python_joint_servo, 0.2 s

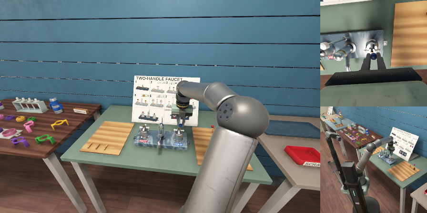R joints -91 -29 -120 91 -26 74 20, 395 -367 145, 0 -1 -100, -70 -71 0, 17. Torso joints 377. Base. Camera 4 94 595, 68 -54 -49, -62 -79 0
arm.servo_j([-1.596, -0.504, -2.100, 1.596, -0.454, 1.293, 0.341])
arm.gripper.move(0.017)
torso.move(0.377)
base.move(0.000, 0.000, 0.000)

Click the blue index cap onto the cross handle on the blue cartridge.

arm.servo_j([-1.612, -0.508, -2.103, 1.596, -0.456, 1.291, 0.364])
arm.gripper.move(0.000)
